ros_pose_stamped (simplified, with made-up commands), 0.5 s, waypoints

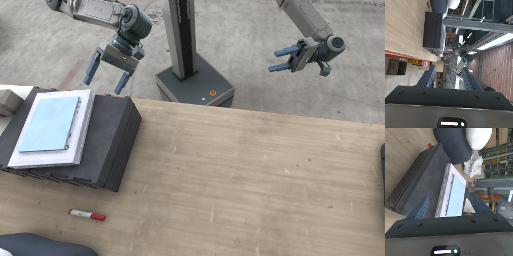R 380 -576 985, 17 -82 -54, -5 -56 83, 90. L 602 -43 930, -36 -93 0, 0 0 100, 60. Camera 868 -562 1433, -40 23 -89, 58 81 -5
right_pose: {position: {x: 0.3804, y: -0.5756, z: 0.9851}, orientation: {x: 0.878, y: 0.017, z: 0.090, w: 0.470}}
right_gripper: {position: 0.0904}
left_pose: {position: {x: 0.6023, y: -0.0433, z: 0.9303}, orientation: {x: 0.695, y: -0.130, z: -0.132, w: 0.695}}
left_gripper: {position: 0.0596}

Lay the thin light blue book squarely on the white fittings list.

right_pose: {position: {x: 0.3855, y: -0.5620, z: 0.9875}, orientation: {x: 0.877, y: 0.039, z: 0.102, w: 0.468}}
left_pose: {position: {x: 0.6022, y: -0.0439, z: 0.9303}, orientation: {x: 0.695, y: -0.130, z: -0.131, w: 0.695}}
